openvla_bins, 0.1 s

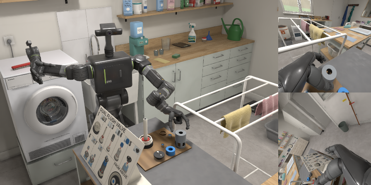R -518 -113 1403, 90 34 -26, -43 70 -57, 96, tips 15 -12 123, 21 106 124, 4 106 125, -13 107 122, -28 104 102. L 226 200 1390, 19 95 -27, -97 13 -22, 77, tips 15 -1 125, 24 -92 126, 7 -92 125, -10 -40 66, -22 -40 59. Base. Camera 902, -3 -90 -43

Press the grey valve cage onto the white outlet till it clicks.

128 128 128 128 128 128 255 128 128 128 128 128 128 128 128 128 128 128 128 128 128 128 129 135 128 128 128 128 203 128 128 128 128 128 128 128 128 128 128 128 128 128 128 128 128 128 128
